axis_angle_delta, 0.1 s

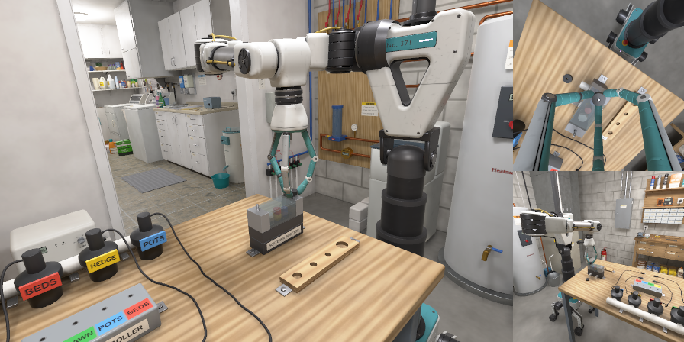R 370 -132 109, 0 0 -100, 3 100 0, 22, tips 0 -17 199, 15 8 199, -16 9 199. Base. Camera 858 274 365, -65 -70 -30, -71 70 -7

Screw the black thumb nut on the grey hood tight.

position: 0.1 0.0 0.1; rotation: 0.04 0.04 1.00 1.5; gripper: 0.7; thumb: 0.0 0.3 0.0; index: -0.4 -0.1 -0.1; middle: 0.5 -0.4 -0.1
base: 0.0 0.0 0.0
